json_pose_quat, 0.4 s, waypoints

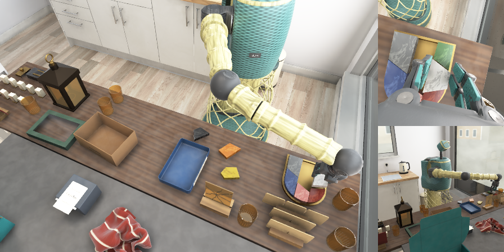R 791 253 72, -32 13 -94, 38 92 0, 51. Base. Camera 1312 -231 1002, -62 -7 -78, -8 100 -2
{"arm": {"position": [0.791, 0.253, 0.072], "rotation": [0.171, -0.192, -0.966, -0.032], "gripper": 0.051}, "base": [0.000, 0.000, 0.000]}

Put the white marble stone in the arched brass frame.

{"arm": {"position": [0.790, 0.252, 0.070], "gripper": 0.041}}
